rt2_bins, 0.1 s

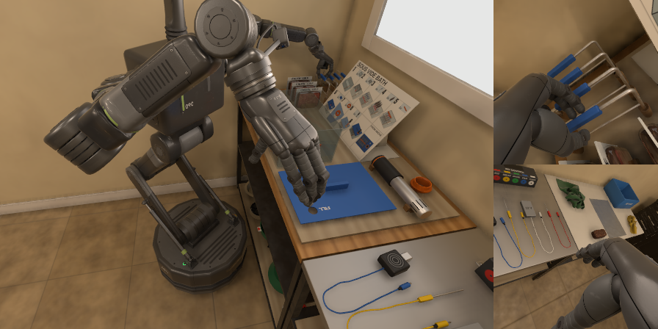R 568 -264 429, 0 0 -100, 100 0 0, 96, tips 15 -12 123, 21 106 124, 4 106 125, -13 107 122, -28 104 102. L 182 807 146, 0 0 -100, -64 -77 0, 22, tips 15 -28 124, 24 -66 126, 7 -65 125, -10 -40 66, -21 -39 59. Base. Camera 707 -554 719, -45 60 -66, 78 62 4

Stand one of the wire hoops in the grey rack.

0 128 128 128 128 128 128 0 128 128 128 128 128 128 128 128 128 128 128 128 128 128 128 128 128 128 128 128 128 202 128 126 128 128 130 128 128 130 128 128 128 128 128 128 128 128 128 128
